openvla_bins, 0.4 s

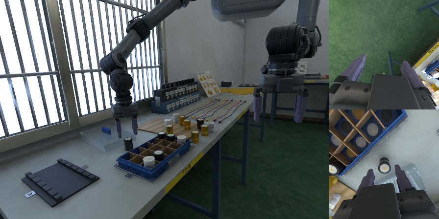R -152 97 742, 6 97 24, -91 15 -39, 54. L 322 22 516, 6 97 24, -96 -1 27, 94. Base. Camera 332, -6 -97 -24

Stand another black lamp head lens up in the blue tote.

129 147 133 128 128 127 39 128 128 128 128 128 128 255 128 128 128
